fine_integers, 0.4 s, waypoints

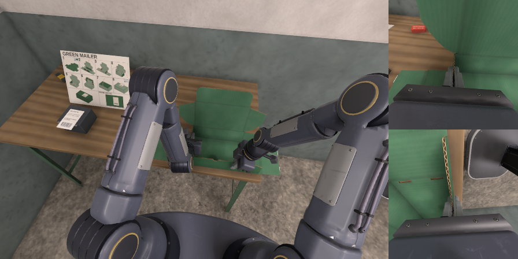R 412 -87 849, -2 34 -94, -100 -2 1, 3. L 524 110 859, 87 1 -49, 0 -100 0, 2. Base. Head 10 54. Camera 44 12 1582, 58 10 -81, 17 -98 0
41219,-8681,84911,-20587,20186,3732,270,52353,11005,85900,-27079,-19,-15815,230,0,0,0,1751,9437

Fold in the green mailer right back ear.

41491,-8655,84619,-20444,20228,3636,2374,52443,10870,85597,-27158,-27,-15723,0,5,-12,-1,1745,9435
